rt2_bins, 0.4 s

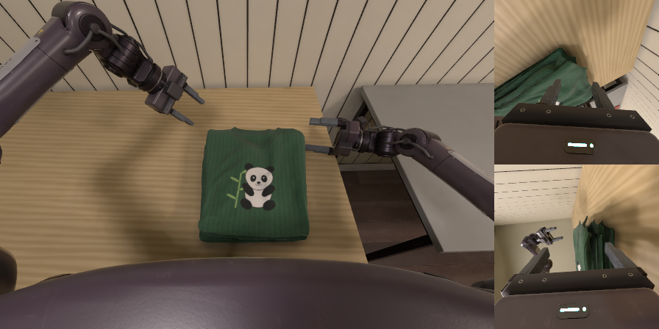R 537 -199 109, 26 96 -13, -3 -13 -99, 110. L 570 150 180, 11 -54 -84, 83 -42 37, 60. Base. Head 0 58. Camera 125 -1 606, 53 0 -85, 0 -100 0

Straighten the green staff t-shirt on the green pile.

0 128 129 128 128 128 128 0 132 120 125 161 148 159 130 128 128 128 128 128
